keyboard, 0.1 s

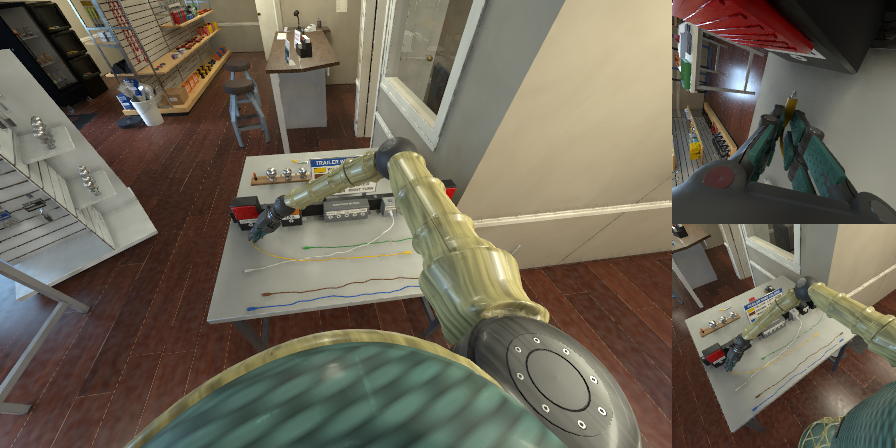R -366 788 654, -71 70 -9, 69 72 11, 11. Base. Camera 843, 0 74 68, 100 0 0

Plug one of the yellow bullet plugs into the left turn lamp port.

> a4 w7 x11
